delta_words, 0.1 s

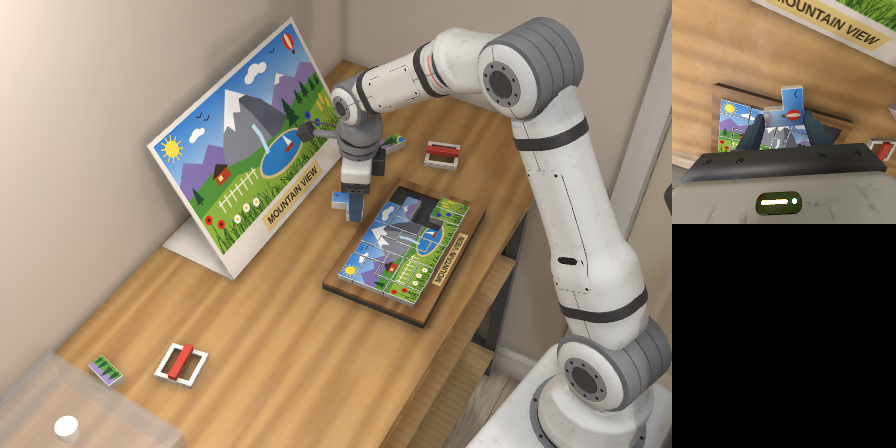R 35 1044 1040, 0 100 0, 9 0 100, 55. Base. Camera 1136, 0 73 69, 100 0 0

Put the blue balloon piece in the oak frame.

R right 27 up 1 away 24 ccw 17 close 6 B500500500
